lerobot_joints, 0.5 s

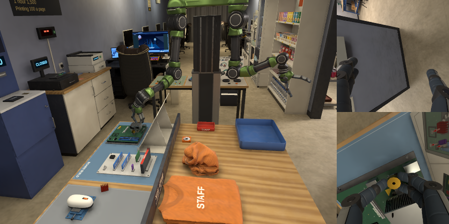R joints 34 2 77 -41 -73 -93, 373 -503 873, 0 -1 -100, 35 94 -1, 16, tips 0 -17 144, 12 17 146, -12 15 146. L joints 66 -6 123 0 -106 -1, 265 634 1123, 32 71 -62, -25 -57 -78, 126, tips 0 75 145, 12 -74 147, -12 -74 147. Torso joints 828. Base. Camera 1871 36 1624, -90 -18 -39, -17 98 -5
{"right_j1.pos": 34.1, "right_j2.pos": 2.4, "right_j3.pos": 76.9, "right_j4.pos": -41.1, "right_j5.pos": -73.1, "right_j6.pos": -93.1, "right_grip.pos": 13, "right_thumb_x.pos": 0.0, "right_thumb_y.pos": -17.3, "right_thumb_z.pos": 144.3, "right_index_x.pos": 11.5, "right_index_y.pos": 16.9, "right_index_z.pos": 145.9, "right_middle_x.pos": -11.5, "right_middle_y.pos": 15.4, "right_middle_z.pos": 145.5, "left_j1.pos": 66.4, "left_j2.pos": -5.8, "left_j3.pos": 123.1, "left_j4.pos": 0.3, "left_j5.pos": -105.6, "left_j6.pos": -0.6, "left_grip.pos": 100, "left_thumb_x.pos": 0.0, "left_thumb_y.pos": 75.2, "left_thumb_z.pos": 145.4, "left_index_x.pos": 11.5, "left_index_y.pos": -74.1, "left_index_z.pos": 146.5, "left_middle_x.pos": -11.5, "left_middle_y.pos": -74.1, "left_middle_z.pos": 146.5, "t1.pos": 828.2, "forward.pos": 0.0, "left.pos": 0.0, "turn_left.pos": 0.0}

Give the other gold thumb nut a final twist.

{"right_j1.pos": 38.4, "right_j2.pos": -3.7, "right_j3.pos": 83.6, "right_j4.pos": -28.0, "right_j5.pos": -48.1, "right_j6.pos": -134.0, "right_grip.pos": 16, "right_thumb_x.pos": 0.0, "right_thumb_y.pos": -21.3, "right_thumb_z.pos": 145.4, "right_index_x.pos": 11.5, "right_index_y.pos": 15.8, "right_index_z.pos": 146.9, "right_middle_x.pos": -11.5, "right_middle_y.pos": 15.3, "right_middle_z.pos": 146.6, "left_j1.pos": 66.4, "left_j2.pos": -5.8, "left_j3.pos": 123.1, "left_j4.pos": 0.3, "left_j5.pos": -105.6, "left_j6.pos": -0.6, "left_grip.pos": 100, "left_thumb_x.pos": 0.0, "left_thumb_y.pos": 75.2, "left_thumb_z.pos": 145.4, "left_index_x.pos": 11.5, "left_index_y.pos": -74.1, "left_index_z.pos": 146.5, "left_middle_x.pos": -11.5, "left_middle_y.pos": -74.1, "left_middle_z.pos": 146.5, "t1.pos": 828.2, "forward.pos": 0.0, "left.pos": 0.1, "turn_left.pos": 0.0}
